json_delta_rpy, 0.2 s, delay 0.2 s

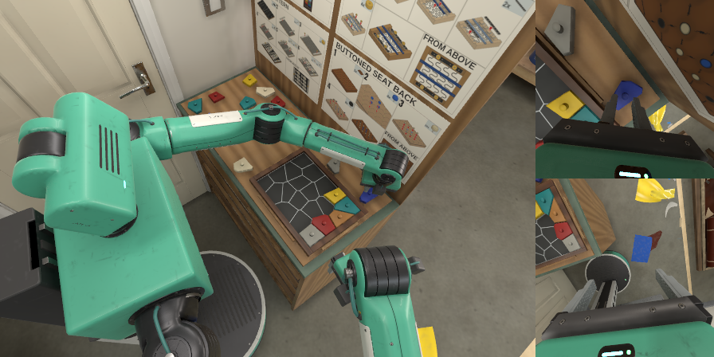R 403 -289 297, 0 0 -100, 0 -100 0, 110. L 732 -30 63, 11 14 -98, 76 -66 -1, 27. Base. Camera 214 -320 965, 21 47 -86, 90 -44 -2

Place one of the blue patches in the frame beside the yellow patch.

{}
